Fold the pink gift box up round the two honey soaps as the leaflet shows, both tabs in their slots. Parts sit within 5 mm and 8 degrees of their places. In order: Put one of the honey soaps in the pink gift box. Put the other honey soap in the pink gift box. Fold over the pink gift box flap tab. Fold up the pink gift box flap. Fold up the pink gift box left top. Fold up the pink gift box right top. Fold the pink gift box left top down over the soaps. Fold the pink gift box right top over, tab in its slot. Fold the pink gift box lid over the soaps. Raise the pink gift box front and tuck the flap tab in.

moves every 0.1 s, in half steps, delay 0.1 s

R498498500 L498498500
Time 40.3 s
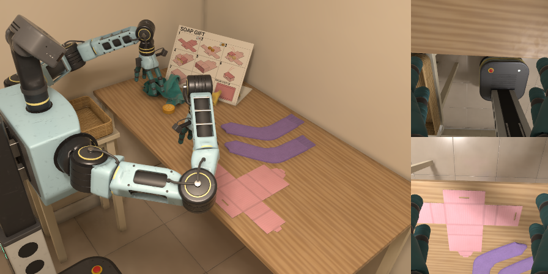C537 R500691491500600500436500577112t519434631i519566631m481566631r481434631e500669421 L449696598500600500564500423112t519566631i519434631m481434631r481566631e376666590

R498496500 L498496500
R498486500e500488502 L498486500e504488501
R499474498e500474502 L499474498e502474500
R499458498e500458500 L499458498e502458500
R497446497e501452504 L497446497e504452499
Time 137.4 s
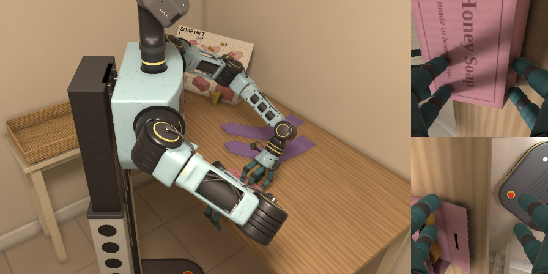C537 R522747471521597516423526442080t519452631i519548631m481548631r481442629e535664397 L547740502453580464564559548065t519541631i519460631m481459631r481541631e523665571

R429506488486500517500e497516520 Lr500499500
R432508493486500517500t500492500m500510499r500496501e499518524
R442518503485500521500
R456524512482500525500
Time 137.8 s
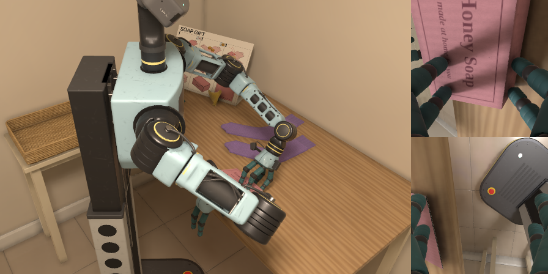C537 R510748469511599508421513440112t519436632i519566631m481566631r481434631e534667401 L547740502452580464564560548064t519540631i519460631m481460631r481541631e523666571

R475520513485500521500
Lm500501499
R496502501 Lt500499501
Lt500499501
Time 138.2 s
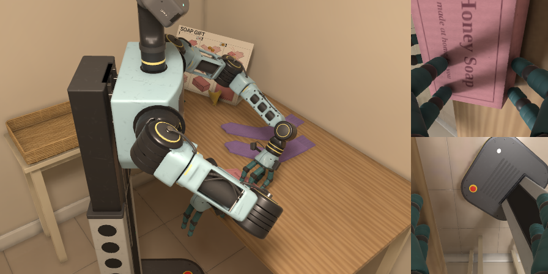C537 R505752471500600500420500440112t519434631i519567631m481566631r481434631e534669406 L547740502452580464564560548064t519540631i519460631m481460631r481540631e523666571

R498500500
Lm500500501
R505500505 Lm500499501
R512500511
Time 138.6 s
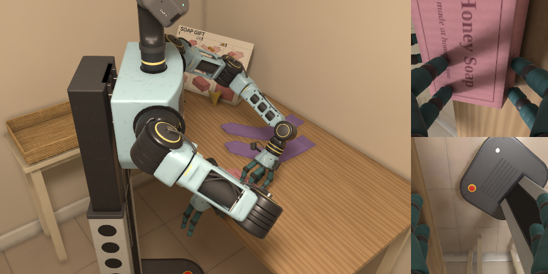C537 R505752471500600500420500440112t519434631i519567631m481566631r481434631e534669406 L547740502452580464564560548064t519540632i519460631m481461631r481540631e523665571

R517502514 Lt500499499
R520502513
R516498512500500498500
R514496509503500497500
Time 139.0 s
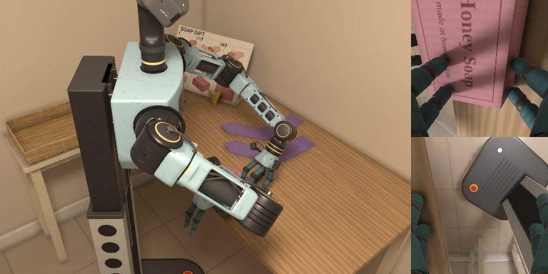C537 R508752473500600500420500440112t519434631i519567631m481566631r481434631e535669407 L547740502452580464564560548063t519539631i519460631m481460631r481540631e523665571

R513494507506494493500
R516492502509486490500t499499499 Lm500500499
R521490499511474486500t499498499 Lt499500500
R528490496511466486500 Lt499500500
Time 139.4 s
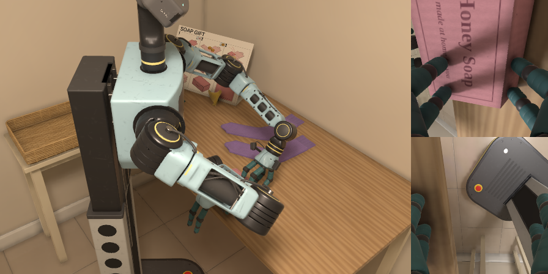C537 R511751474504600503423505436112t519437632i519567631m481566631r481435631e536667406 L547740502453580464564559548064t519540631i519460631m481460631r481540631e523665571

R532490495513462487500t500496498 Lt500500501
R534490494513460489500t500495498 Lt500499500
R534490494512460491500e512462476
R532492493512460493500t500495498e513458478
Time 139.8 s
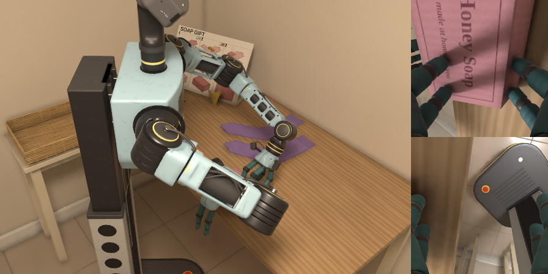C537 R517749474509599513440516421112t518435631i519567631m481566631r481434631e537662402 L548740502453580464564559548064t518540631i519460631m481460630r481541631e523665571

R530494493510460494500 Lt501499500r500499500
R528494492507460496500
R525496491505464497500 Lr500498500
R520496494502470499500 Lm500500501
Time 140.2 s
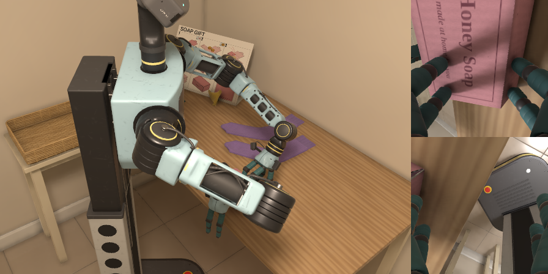C537 R522748473508598520461522410112t518434631i519567631m481566631r481434631e539656399 L547740502452580464564559548064t519540631i519460631m481460630r481541631e523665571

R512498494502480499500 L495502497506500491500
L491506496515500479500
Rt501497499 L487508493521500472500
R496498499500500500500 L488508491521500470500t499499501r500498501
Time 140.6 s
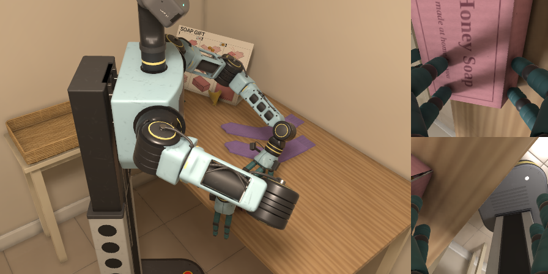C537 R524748472507597522472523407112t518434631i519567631m481566631r481434631e540653399 L547740502456584467567555550064t519540631i519460631m481460631r481540631e523665571

L489508493520500474500r500499501
R496500499 L493508494518500477500
R498500500 L495506497512500484500
L495504497509500490500r500499500
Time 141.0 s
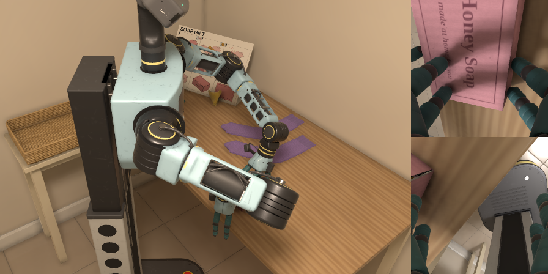C537 R524748472506597522472523407112t519433631i519567631m481566631r481434631e540653399 L546742501472594479575535556064t518540632i519460631m481460631r481540632e523663573

Lt500500499
Rt500499500 L496500499503500497500m500499499
L498500500500500498500
hold
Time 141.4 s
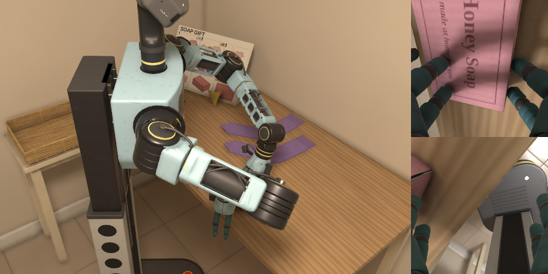C537 R524748472506597522472523407112t519433631i519567631m481566631r481434631e540653398 L546742501476595482576531557064t518540631i519460631m481460631r481540632e523662573

Lr500499499
R498500500500502500500
R493500504500514500500t501500500
R485500511500528500500
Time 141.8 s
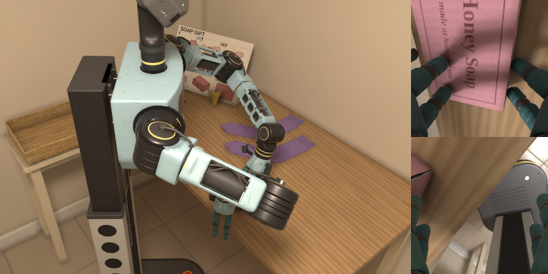C537 R524748472507597522472523407112t518433631i519567631m481566631r481434631e540653398 L546742501476595482576531557064t518540631i519460631m481460630r481540631e523662573

R480500516500540500500 Lm500500501
R478500517498544500500e491536514
R479500518498542500500e492534519
R482500516498540501500t500499499e493530521 Lt501500500
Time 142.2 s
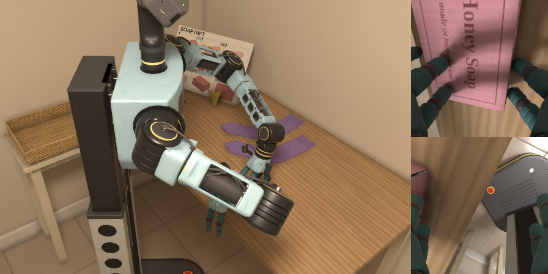C537 R521748475512597519449522417112t519434631i519567631m481566631r481434631e538660401 L546742501476595482576531557064t518540631i519460631m481460631r481540631e523662573

R486500515498534501500
R489500512500526502500 Lm500501500
R491500510500520502500t499500500
R494502509498516501500 Li500500501
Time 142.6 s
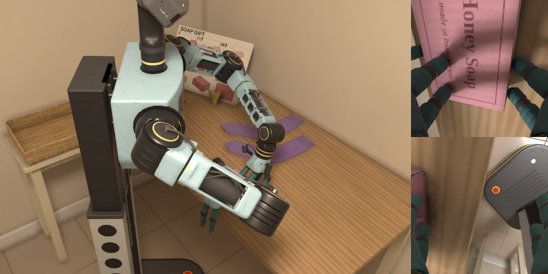C537 R519748477514598516435521427112t519433631i519567631m481566631r481435631e537664403 L546742501476595481576531557064t519540631i519460631m481460631r481540631e523662573

R494502509498516501500 Lr500499501
R494502509498514501500
R494502509498514501500t500501500 L498500500500500498500t499500500
R496502507498514501500 L496502499503500497500
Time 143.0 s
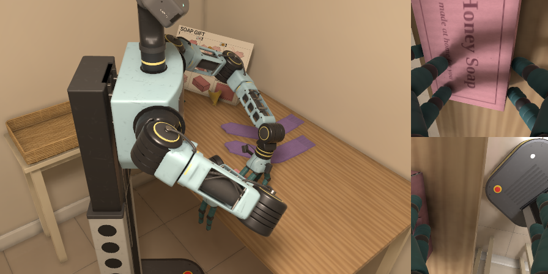C537 R518749478514598513429519432112t518433631i519567631m481566631r481435631e536666405 L546742501476595481576531557064t519540631i519460632m481460631r481540631e523662573

R498500510498514501500r500499499
R498500508500514502500 Lr500499500
R499500506500510502500r500498499 Li500500499
Rr500497499
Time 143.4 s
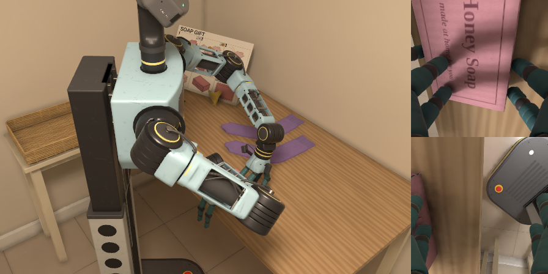C537 R518749480514598511423518438112t518434631i519567631m481566631r481436631e535668407 L546742501477596482576529557064t518540631i519460632m481460631r481540632e523662573

Lr500499499
Rr500497499
hold
Rr500496499 Lr500498500
R495500497 L503494503
R488496491 L509486506t501503500i500496500m500496499r500502500
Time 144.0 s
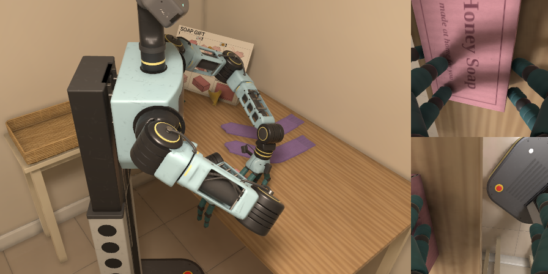C537 R518749480514598511422518439112t518434631i519567631m481566631r481435631e535668407 L546742501477596483577529557064t518540631i519460631m481460631r481540631e523662573

R480466487494500507500 L523464516t501512500i500487500m500487499r500512500
R477424482488502516500r500499500 L533440526t500511500i500488500m500488500r500512500e504466517
R477396484485502521500r500502500 L544424533e506458520
R477392484482502523500 L547418536i500497500m500497500e503456521
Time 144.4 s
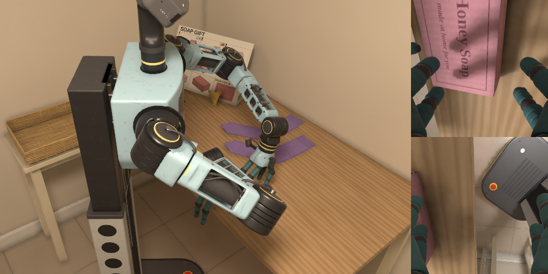C537 R514739477507600506421510440112t518434631i519566631m481566631r481432631e537664405 L551734505477596482577529558085t519551631i519449631m481449631r481550631e524658575

R482420488486500515500 L546422533e505462515
R489456493r500501500 L540428532
L528450521
L514472511
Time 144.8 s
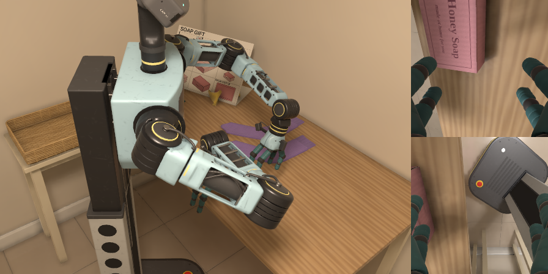C537 R512729476501600500420501439112t518434631i519566631m481566631r481434631e539660406 L558722510477596482577529557087t518551631i519449631m481449631r481551631e524652578

R499498498500500502500
hold
hold
R498500500
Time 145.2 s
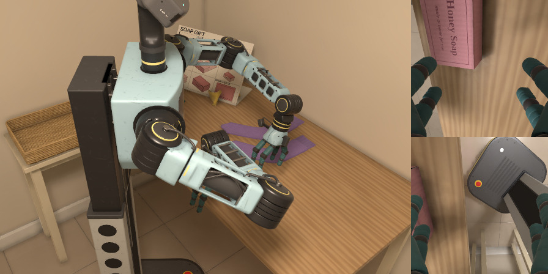C537 R512729476500600500420500439112t518434631i519566631m481566631r481434631e539660406 L559721511477596482577529557087t518551631i519449631m481449631r481551631e524651578

hold
hold
hold
hold
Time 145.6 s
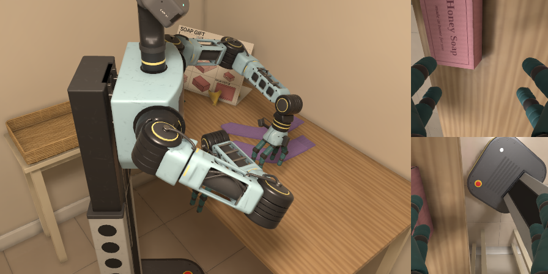C537 R512729476500600500420500439112t518434631i519566631m481566631r481434631e539660406 L559721511477596483577529557087t518551631i519449631m481449631r481551631e524651578

hold
hold
hold
hold
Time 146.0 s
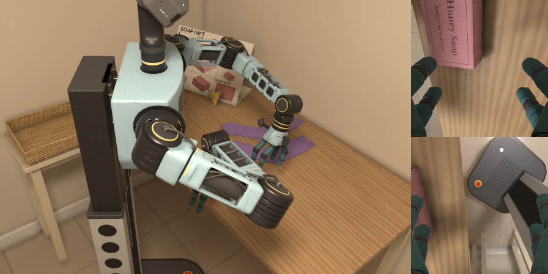C537 R512729476500600500420500439112t518434631i519566631m481566631r481434631e539660406 L559721511477596483577529557087t518551631i519449631m481449631r481551631e524651578

done
